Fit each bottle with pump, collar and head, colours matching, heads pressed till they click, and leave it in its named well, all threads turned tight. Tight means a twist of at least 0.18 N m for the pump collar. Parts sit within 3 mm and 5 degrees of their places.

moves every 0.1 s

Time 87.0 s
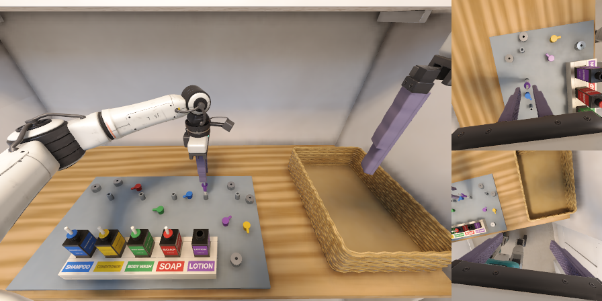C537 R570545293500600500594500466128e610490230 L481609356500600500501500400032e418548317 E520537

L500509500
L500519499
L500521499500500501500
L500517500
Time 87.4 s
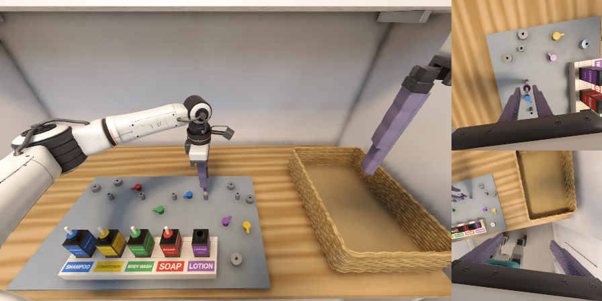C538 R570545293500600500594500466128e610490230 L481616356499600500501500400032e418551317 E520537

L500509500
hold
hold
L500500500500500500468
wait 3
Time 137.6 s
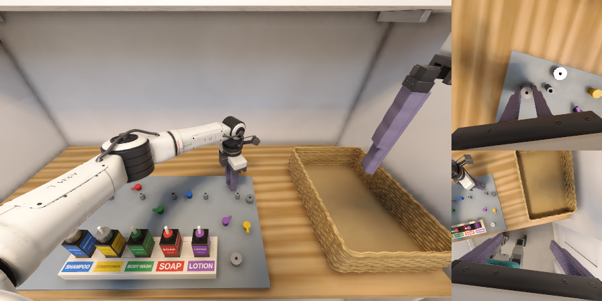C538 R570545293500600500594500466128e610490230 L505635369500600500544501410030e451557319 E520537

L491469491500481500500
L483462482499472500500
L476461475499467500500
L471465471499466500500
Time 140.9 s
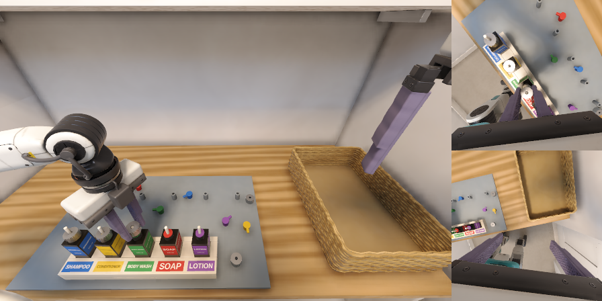C537 R570545293500600500594500466128e610490230 L444604306500600500543500590030e374541280 E520537

L500505500
L500510499
L500511500
L500509500500504500500
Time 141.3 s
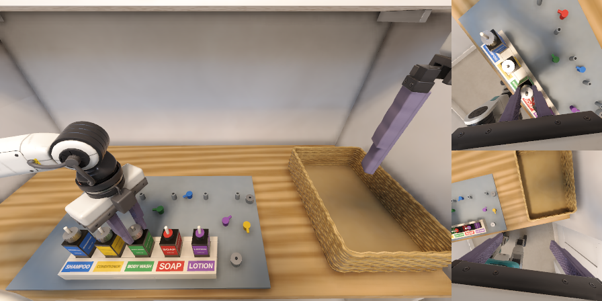C537 R570545293500600500594500466128e610490230 L444608306500600500544500590030e374541280 E520537

L500506500500522500500
L500502500501542500500
L500500500501552500500
L500500501501553500500
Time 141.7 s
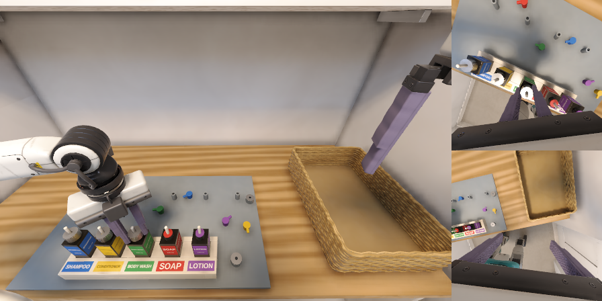C537 R570545293500600500594500466128e610490230 L444609306500600500588500547030e374542280 E520537

L500500501500553500500
L500500501500553500500
L500500500501553499500
L500500500501554499500
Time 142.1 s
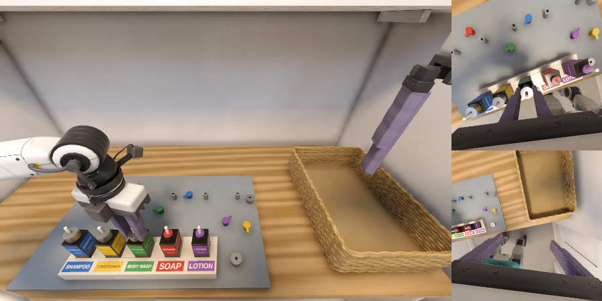C537 R570545293500600500594500466128e610490230 L444609306500600501595500469030e373542280 E520537

L500500500501554500500
L500500500500553500500
L500500501500553500500
L500500500500554500500
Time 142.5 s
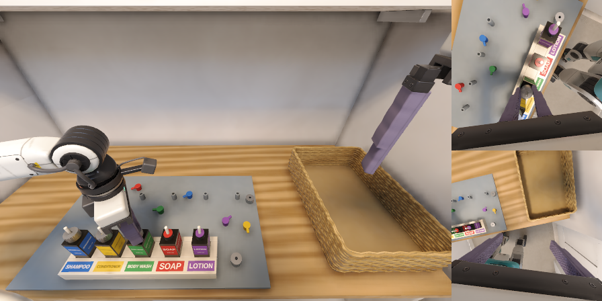C537 R570545293500600500594500466128e610490230 L444609306501600500543500410030e373542279 E520537

L500500500500554500500e500498501
L500500500500553500500
L500500500500553500500
L500500500500554500500
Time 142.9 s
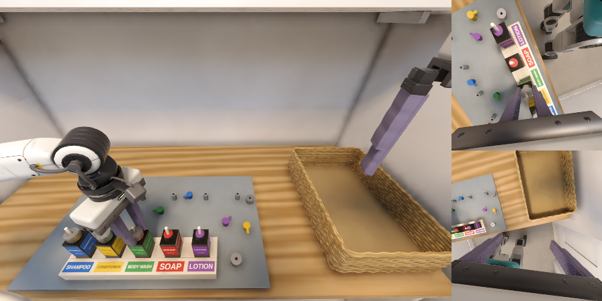C537 R570546293500600500594500466128e610490230 L444610306501600500464500407030e373542279 E520537

L500500500500554500500
L500500500500553500500
L500500500500553500500
L500500500500554500500
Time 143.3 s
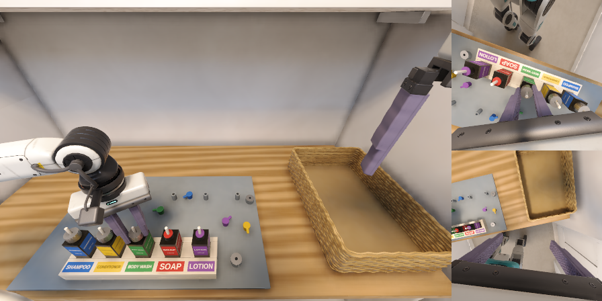C537 R570546293500600500594500466128e610490230 L444610306501600499408500461030e373542280 E520537

L500500500500554500500
L500500500500553501500
L500500500501553501500
L500500500500554500500e500496499
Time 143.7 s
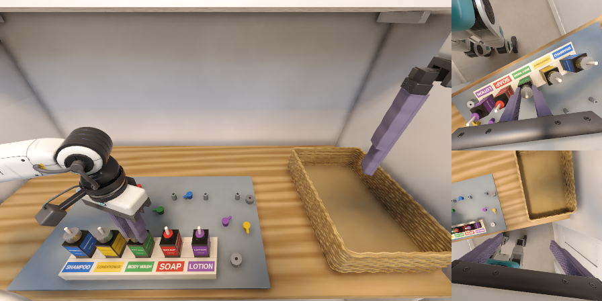C537 R570546293500600500594500466128e610490230 L444610306500600500408500540030e374543280 E520537

L499500501500554500500
L500500501500550500500
L500500500501531501500
hold
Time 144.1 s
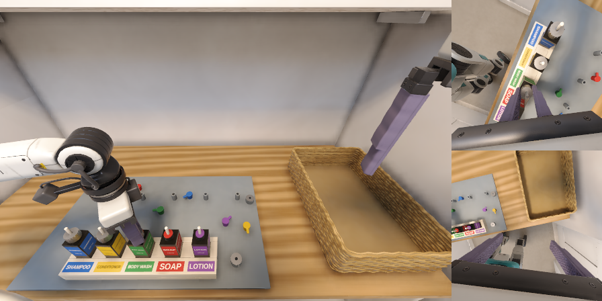C537 R570546293500600500594500466128e610490230 L444610306499600500446500584030e374542281 E520537

hold
L499500501500500500500
hold
hold
L500500501501500500512
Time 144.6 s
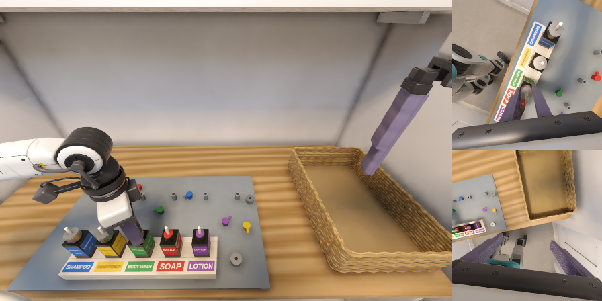C537 R570546293500600500594500466128e610490230 L444610306500600499446500584030e374542281 E520537

hold
hold
hold
L500500499500497500500
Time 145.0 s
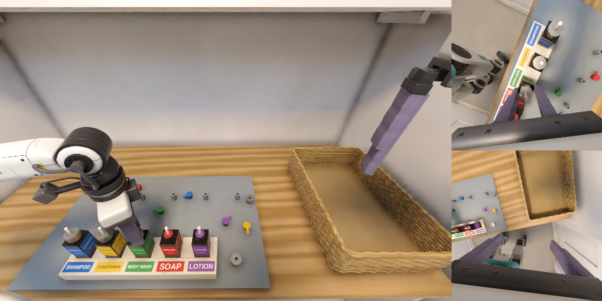C538 R570546293500600500594500466128e610490230 L444610306500600500446500584042e374542280 E520537

L500500499500479500500
L500500499500459500500
L500500500500450500500
L500500500499448500500
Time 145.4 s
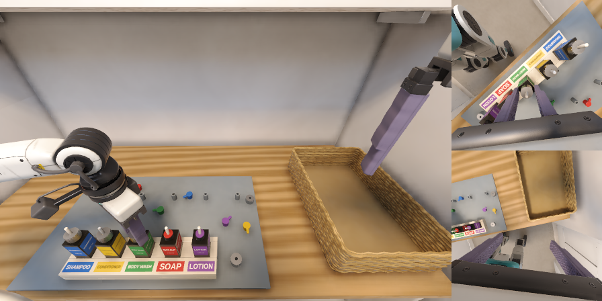C537 R570546293500600500594500466128e610490230 L444610306500600500412500547042e374542280 E520537

L500500500499448500500
L500500500500448500500
L500500500500448500500
L500500500500448500500
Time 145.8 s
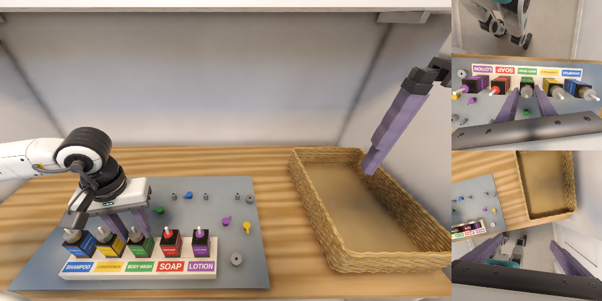C537 R570546293500600500594500466128e610490230 L444610306500600499405500470042e374542280 E520537

L500500500500448500500
L500500500500448500500
L500500500500448500500
L500500500500448500500
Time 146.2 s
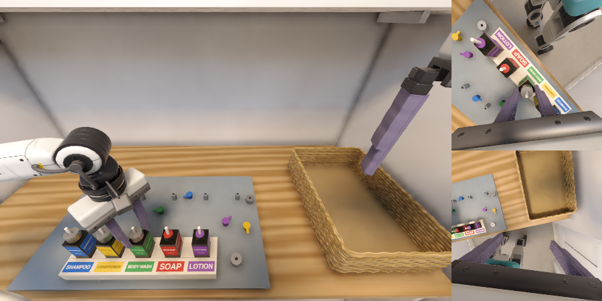C537 R570546293500600500594500466128e610490230 L444610306500600500454500411042e373542280 E520537

L500500500500449500500
L500500500500449500500
L500500500500448500500
L500500500500448500500
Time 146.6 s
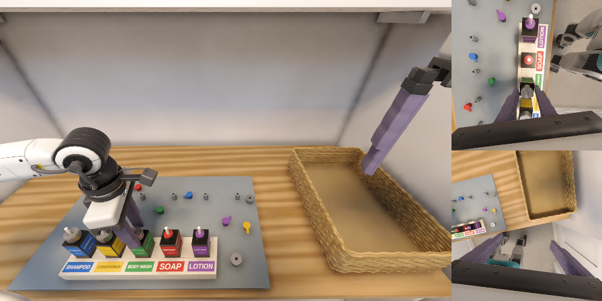C537 R570546293500600500594500466128e610490230 L444610306500600500530500405042e373542280 E520537

L500500500500448500500
L500500500500448500500
L500500500500448500500
L500500500500448500500
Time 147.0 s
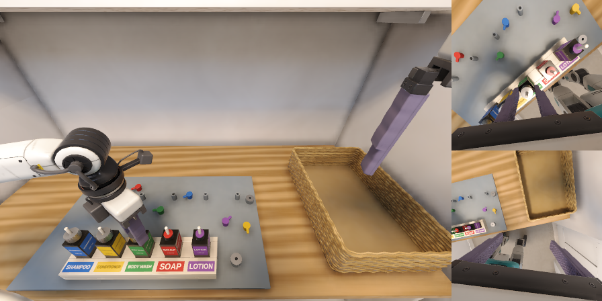C537 R570546293500600500594500466128e610490230 L444610306500600500589500454042e373542280 E520537

L500500500500448500500
L500500500500449500500
L500500500500449500500e500498502
L500500500500448500500
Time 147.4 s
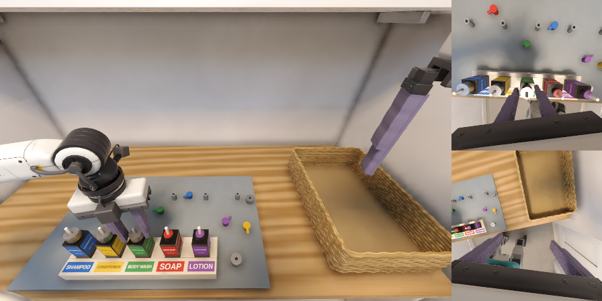C537 R570546293500600500594500466128e610490230 L444610306500600501595500530042e373542280 E520537

L500500500500448500500
L500500500500448500500
L500500500500448500500
L500500500499452500500
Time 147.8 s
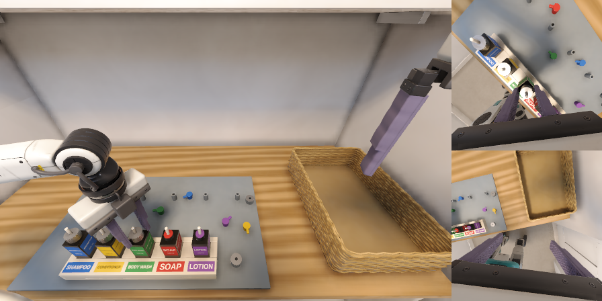C537 R570546293500600500594500466128e610491230 L444610306500600501545499589042e374543280 E520537

L500500500499470500500
hold
hold
L500500500500500500479
hold
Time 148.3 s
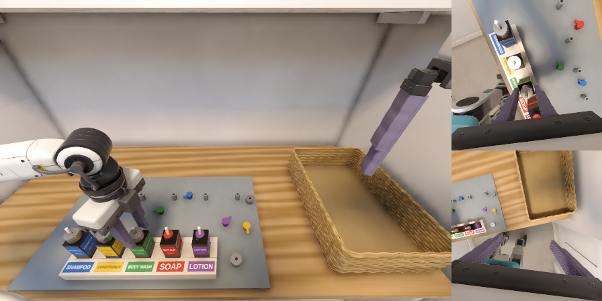C537 R570546293500600500594500466128e610491230 L444610306500600500520500598042e374543280 E520537

hold
hold
hold
hold
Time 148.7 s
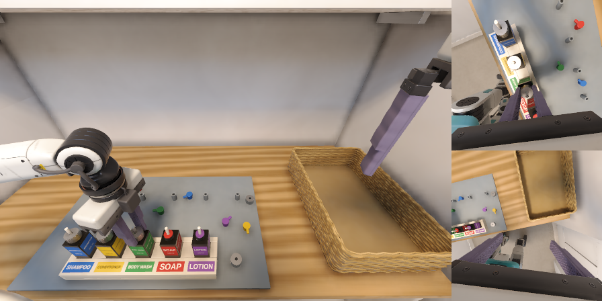C537 R570546293500600500594500466128e610491230 L444610306500600500520500598030e374543280 E520537

L500500500500504500500
L500500500500523500500
L500500500500543500500
L500500500501551500500
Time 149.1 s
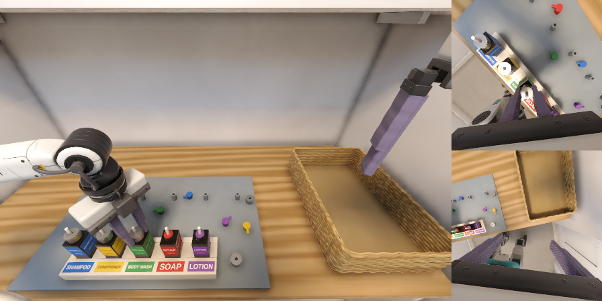C537 R570546293500600500594500466128e610491230 L444610306500600500560500580030e374543280 E520537

L500500500501553500500
L500500500500554500500
L500500501500554500500
L500500500500553500500
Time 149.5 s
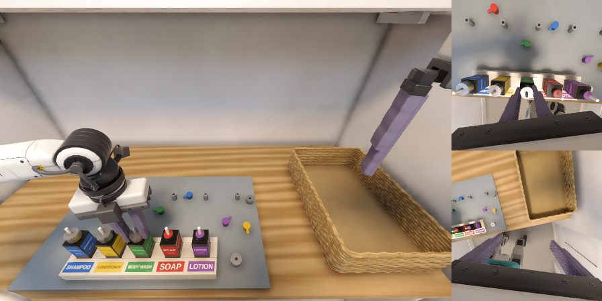C537 R570546293500600500594500466128e610491230 L444611306500600500599500512030e374543280 E520537

L500500500501553500500
L500500500501554500500
L500500501500554500500
L500500501500554500500
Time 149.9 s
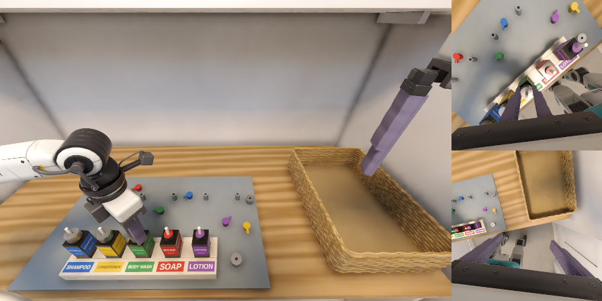C537 R570546293500600500594500466128e610491230 L444611306500600499577499436030e374543280 E520537

L500500500501554500500
Re499500500 L500500500501553500500e499496499
L500500501500553500500
L500500501500554500500
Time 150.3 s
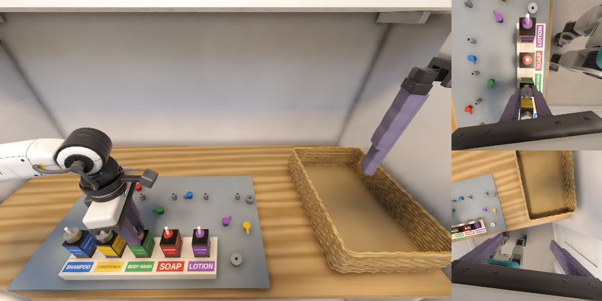C537 R570546293500600500594500466128e610490230 L444610306500600499507499400030e374542280 E520537

L500500500501554500500
L500500500501554499500
L500500501500553499500
L500500501500553500500
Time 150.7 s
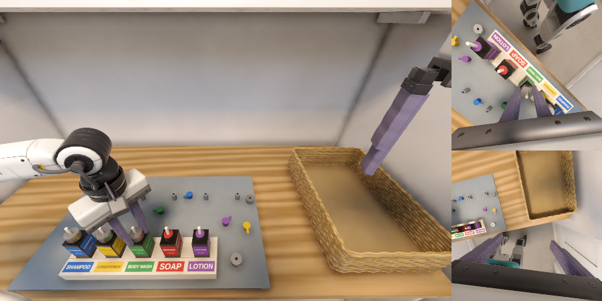C537 R570546293500600500594500466128e610490230 L444611306500600499432499426030e374542280 E520537

L500500500501554500500
L500500500501554500500
L500500500500554500500
L500500501500554500500
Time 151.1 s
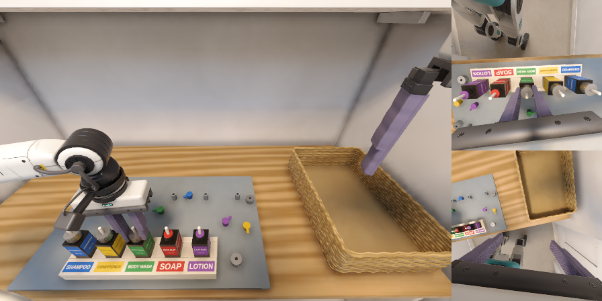C537 R570546293500600500594500466128e610490230 L444611306500600500400500498030e374543280 E520537

L500500501500554500500
L500500499500555500500
L499500499500550500500
L499500499500533500500
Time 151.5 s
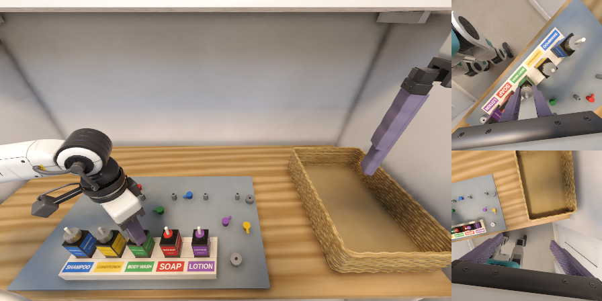C537 R570546293500600500594500466128e610490230 L444611306500600500425500566030e374543280 E520537

hold
L500500500500503501500
hold
hold
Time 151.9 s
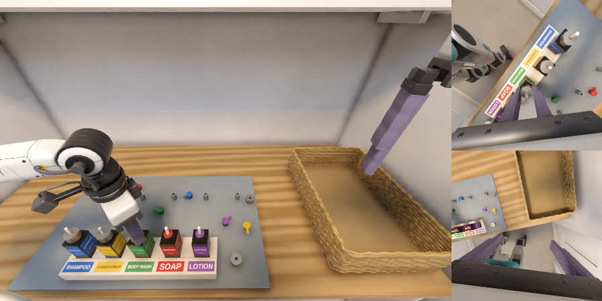C537 R570546293500600500594500466128e610490230 L444611306500600500428500569030e374543280 E520537

L499500500500501500500
hold
L499500500500501500520
hold
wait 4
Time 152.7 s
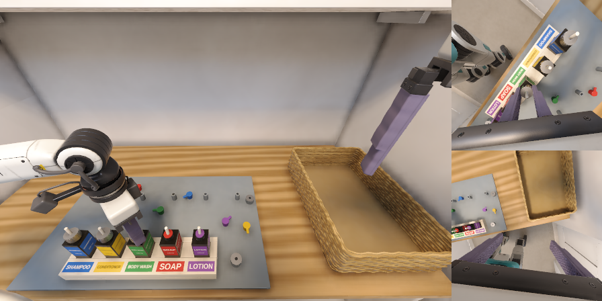C537 R570546293500600500594500466128e610490230 L444611306500600500428500569030e374543280 E520537

hold
hold
hold
hold
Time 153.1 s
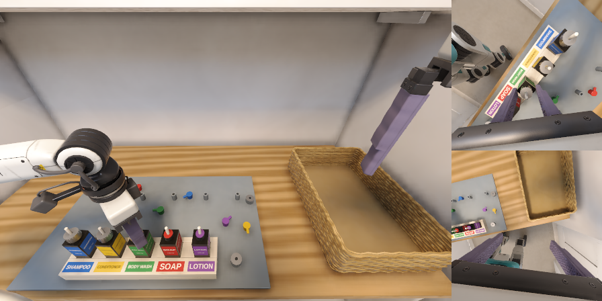C537 R570546293500600500594500466128e610490230 L444611306500600500428500570050e374543280 E520537

L501495500
L501486500
L500475500
L500466500500499500500
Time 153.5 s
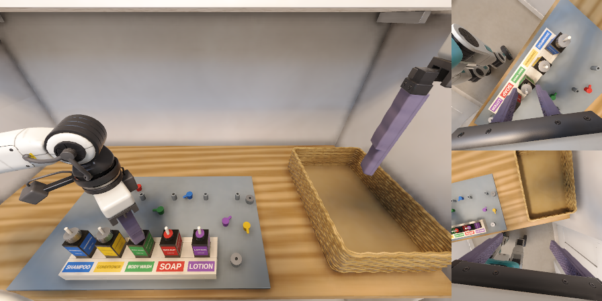C537 R570546293500600500594500466128e610490230 L444603306500600500428500570050e374542280 E520537

L508465500500490500500
L522471499500474500500
L535480498499462500500
L544489497499457500500e538503547
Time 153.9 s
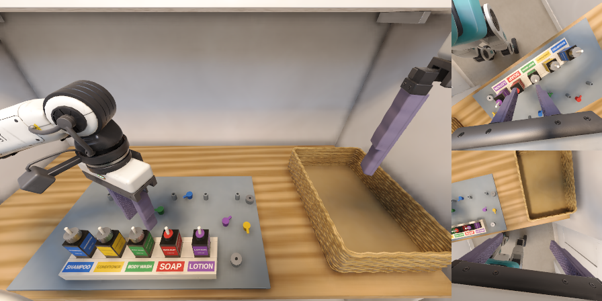C537 R570546293500600500594500466128e610490230 L455591305500600500406500534050e381544292 E520537

L549497497499455500500e544496545
L551502497500453500500
L551506497500452500500
L551511496500451500500
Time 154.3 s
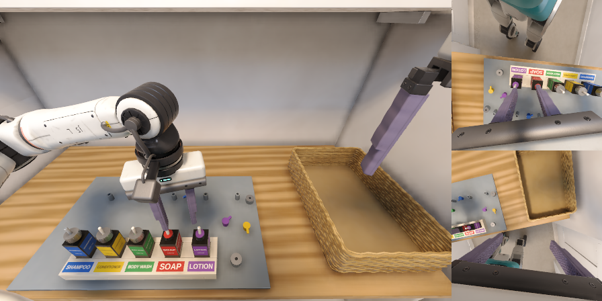C537 R570546293500600500594500466128e610490230 L477593304499600500406499465050e403543311 E520537

L550516496500451499500e546497522
Re500500500 L548521497500452499500e542496517
L544526498501452499500e539504513
L540532497500452499500
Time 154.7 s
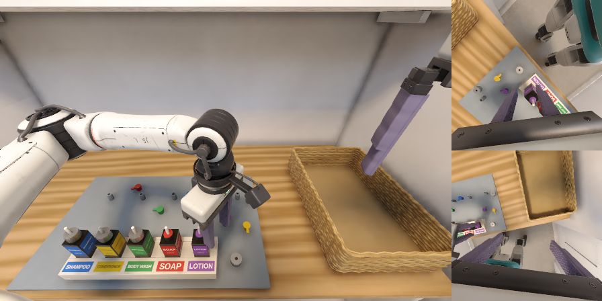C537 R570545293500600500594500466128e610490230 L498602303499600500454499411050e423543319 E520537

L534537498500452498500
L526545498501452499500
L517546499501457499500
L508543500500468499500
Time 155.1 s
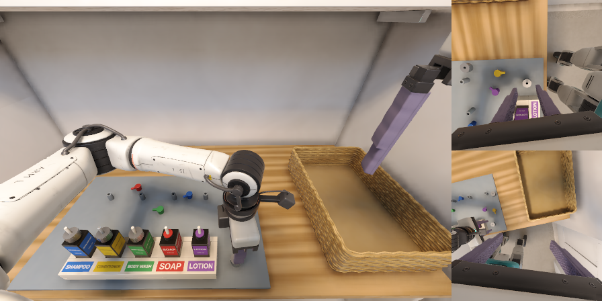C537 R570545293500600500594500466128e609490230 L508621302499600500518500402050e435553320 E520537

L502534500500481499500
L500520500
L500509500500498499500
hold
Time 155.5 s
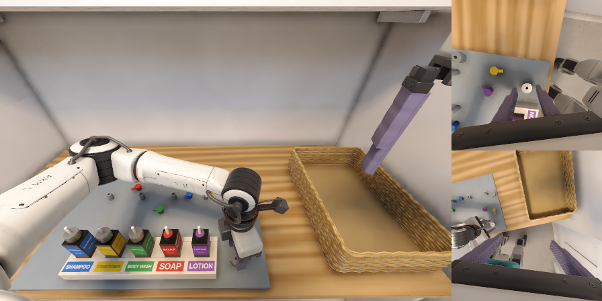C537 R570545293500600500594500466128e609490230 L508629302500600500529500404050e435559319 E520537

hold
L500500500
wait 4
L500500499
hold
hold
hold
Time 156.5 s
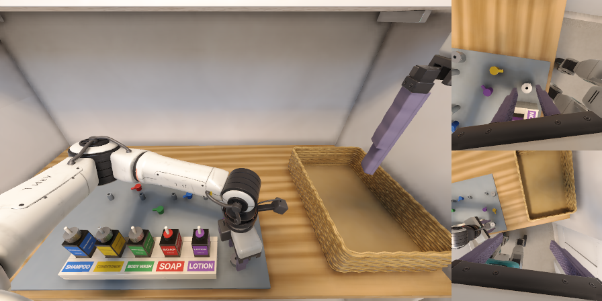C537 R570545293500600500594500466128e610490230 L508629302500600500529500404050e434559319 E520537

L499509500
L499518500501500501500
L499520500
L500516500
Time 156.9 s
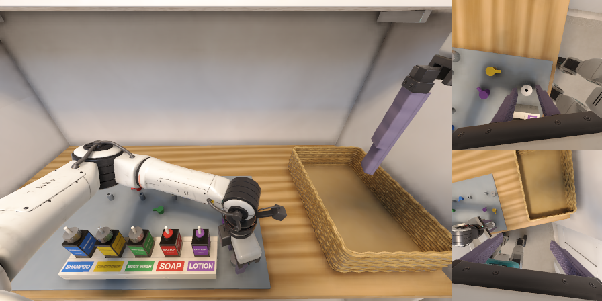C537 R570545293500600500594500466128e610490230 L508635302499600500529501404050e435562318 E520537

L500509500
hold
hold
L500500500500500500471
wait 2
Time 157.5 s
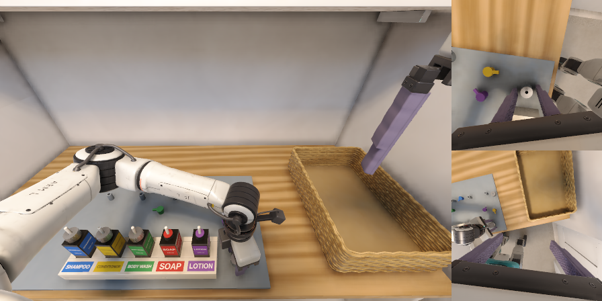C537 R570545293500600500594500466128e610490230 L508637302499600501529501404050e435563318 E520537

hold
hold
hold
hold
hold
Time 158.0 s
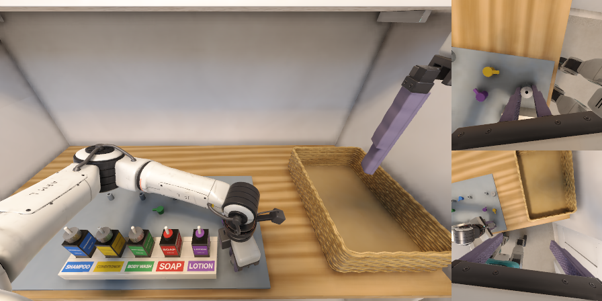C537 R570545293500600500594500466128e610490230 L508637302499600500529501404029e435563318 E520537

L500491500
L500481500500499500500
L500469500500491500500
L499460501500480500500
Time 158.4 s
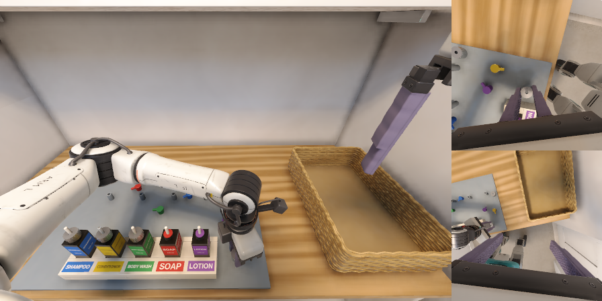C537 R570545293500600500594500466128e610490230 L508627302500600501539501408029e435560319 E520537

L495455501500468500500
L491453501499459500500
L485453501499455500500
L478456502500453501500e481469502
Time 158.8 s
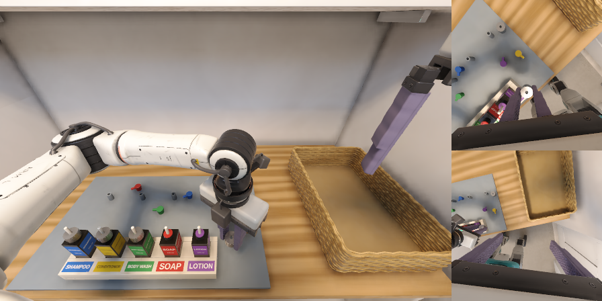C537 R570545293500600500594500466128e609490230 L502606302501600500585500448029e431552320 E520537

L470461502500453501500e474465498
Re500499500 L464467503499453501500e465474493
L458476504499454500500
L454484504499454501500
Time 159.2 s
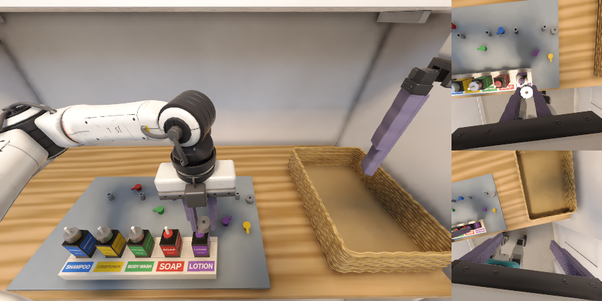C538 R570546293500600500594500466128e610490230 L486593304501600500599499516029e415541317 E520537

L452491504499453501500
L452499504500455501500
L459506504500462501500
L470510503500470501500
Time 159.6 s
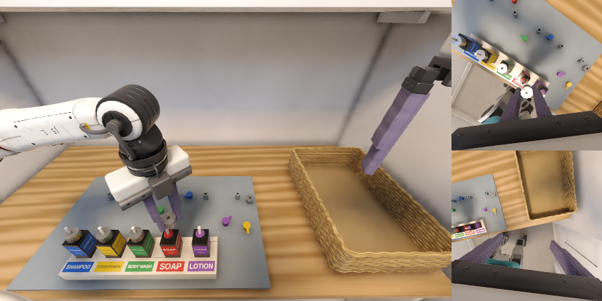C537 R570545293500600500594500466128e610490230 L467594305500600500571500571029e395540305 E520537

L485510502500483501500
L496509500
L500505500
hold
